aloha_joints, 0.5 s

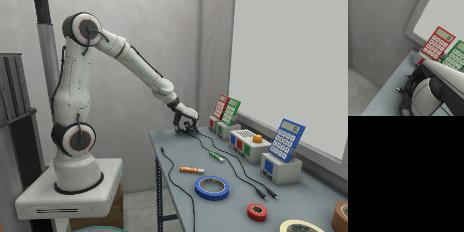R joints -41 5 124 -42 20 55, 487 360 -3, -2 11 -99, 96 28 1, 0, tips 24 51 155, 26 79 157, 9 61 105, -14 57 94, -30 55 85. Torso joints 343. Base. Camera 381 -712 401, 4 96 -27, 100 -4 0
[-0.723, 0.089, 2.163, -0.737, 0.353, 0.956, 0.00, 0.024, 0.051, 0.155, 0.026, 0.079, 0.157, 0.009, 0.061, 0.105, -0.014, 0.057, 0.094, -0.030, 0.055, 0.085, 0.343, 0.000, 0.000, 0.000]

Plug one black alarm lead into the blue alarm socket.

[-0.725, 0.092, 2.165, -0.743, 0.352, 0.962, 0.00, 0.028, 0.076, 0.141, 0.031, 0.056, 0.142, 0.009, 0.061, 0.096, -0.014, 0.057, 0.086, -0.029, 0.057, 0.079, 0.342, 0.000, 0.000, 0.000]
